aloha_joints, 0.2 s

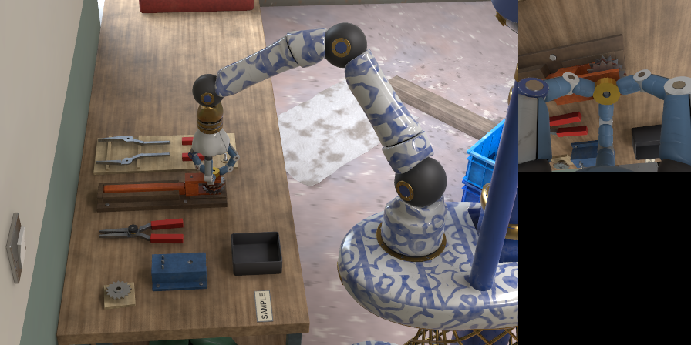R joints 53 38 39 91 -27 60 -145, 509 -219 63, -1 1 -100, -75 66 1, 22, tips 0 -19 131, 21 11 131, -11 9 130. Torso joints 503. Base. Camera 545 1408 1375, -7 -78 -62, -100 8 1
[0.927, 0.672, 0.683, 1.594, -0.466, 1.055, -2.533, 0.16, 0.000, -0.019, 0.131, 0.021, 0.011, 0.131, -0.011, 0.009, 0.130, 0.503, 0.000, 0.000, 0.000]

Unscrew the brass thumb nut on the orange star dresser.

[0.981, 0.686, 0.749, 1.603, -0.502, 1.063, -2.785, 0.05, 0.000, -0.013, 0.126, 0.009, 0.001, 0.123, -0.004, 0.009, 0.125, 0.503, 0.000, 0.000, 0.000]
